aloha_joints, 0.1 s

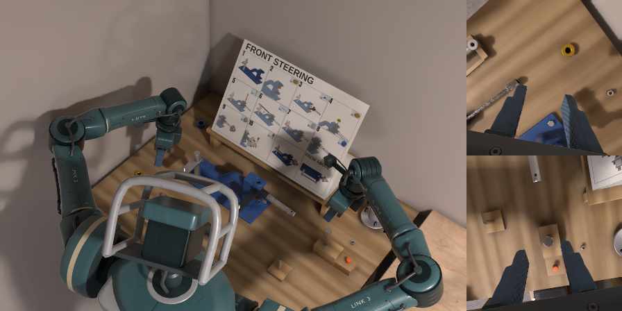R joints 117 45 -113 94 -63 75 -37, 496 -189 197, 4 24 -97, 98 -18 0, 38. L joints 106 47 -112 82 -80 95 148, 493 338 121, -18 16 -97, 89 45 -9, 42. Torso joints 375. Base. Camera -497 -378 1533, 59 28 -76, 46 -89 2
[1.848, 0.826, -1.958, 1.432, -1.400, 1.659, 2.583, 0.38, 2.050, 0.788, -1.964, 1.637, -1.092, 1.311, -0.639, 0.35, 0.375, 0.000, 0.000, 0.000]

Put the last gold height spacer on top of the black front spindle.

[1.787, 0.812, -2.040, 1.329, -1.454, 1.679, 2.755, 0.38, 2.139, 0.851, -1.999, 1.633, -1.086, 1.416, -0.679, 0.35, 0.375, 0.000, 0.000, 0.000]
